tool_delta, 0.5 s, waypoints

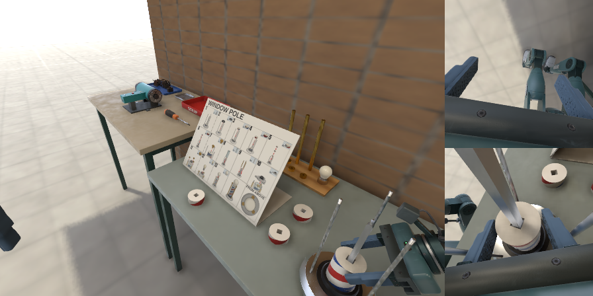R 268 434 247, -72 65 26, 34 0 94, 63. L -347 254 166, 0 100 -1, 99 0 14, 110. Base. Head -8 32. Camera 545, 0 53 85, 100 0 0

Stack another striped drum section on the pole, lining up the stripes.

R498500470500499500501 L500500500 B500500500
